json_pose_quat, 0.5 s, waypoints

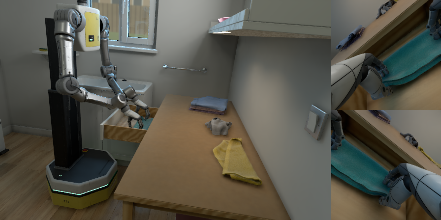R 478 -129 706, 3 0 -100, 100 2 3, 39, tips 14 23 134, 25 78 135, 6 77 135, -12 76 131. L 474 83 706, 3 0 -100, -100 -1 -3, 39, tips 14 -23 134, 25 -78 135, 6 -78 135, -11 -75 132. Base. Camera 852 -1522 1363, -12 94 -33, 99 15 8
{"right": {"position": [0.478, -0.129, 0.706], "rotation": [0.011, 0.701, 0.713, 0.012], "gripper": 0.039, "thumb": [0.014, 0.023, 0.134], "index": [0.025, 0.078, 0.135], "middle": [0.006, 0.077, 0.135], "ring": [-0.012, 0.076, 0.131]}, "left": {"position": [0.474, 0.083, 0.706], "rotation": [0.012, -0.710, 0.704, -0.009], "gripper": 0.039, "thumb": [0.014, -0.023, 0.134], "index": [0.025, -0.078, 0.135], "middle": [0.006, -0.078, 0.135], "ring": [-0.011, -0.075, 0.132]}, "base": [0.000, 0.000, 0.000]}

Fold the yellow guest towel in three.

{"right": {"position": [0.470, -0.129, 0.707], "rotation": [0.009, 0.701, 0.713, 0.013], "thumb": [0.014, 0.024, 0.134], "middle": [0.007, 0.078, 0.135], "ring": [-0.012, 0.079, 0.131]}, "left": {"position": [0.467, 0.084, 0.708], "rotation": [0.013, -0.713, 0.701, -0.013], "index": [0.025, -0.079, 0.136], "middle": [0.006, -0.078, 0.136], "ring": [-0.011, -0.078, 0.131]}, "base": [0.000, 0.001, 0.000]}
